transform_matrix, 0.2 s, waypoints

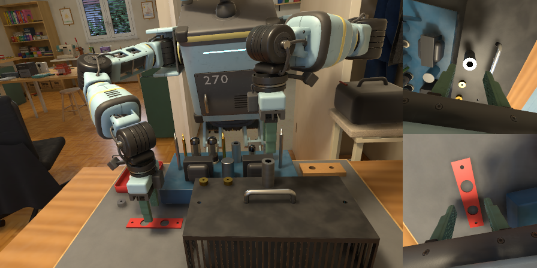R 585 -211 242, 0 0 -100, -100 0 0, 50. L 572 91 425, 0 0 -100, 100 -1 0, 50. Base. Camera 1102 20 691, -90 -14 -41, -11 99 -9
right matrix: -0.001 -1.000 0.004 0.585 -1.000 0.001 -0.004 -0.211 0.004 -0.004 -1.000 0.242; gripper: 0.050
left matrix: 0.013 1.000 0.002 0.572 1.000 -0.013 0.005 0.091 0.005 0.002 -1.000 0.425; gripper: 0.050
base: 0.000 0.000 0.000

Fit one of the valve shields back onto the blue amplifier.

right matrix: -0.001 -1.000 0.003 0.585 -1.000 0.001 -0.004 -0.211 0.004 -0.003 -1.000 0.242
left matrix: 0.011 1.000 0.004 0.572 1.000 -0.011 0.006 0.091 0.006 0.004 -1.000 0.424; gripper: 0.042
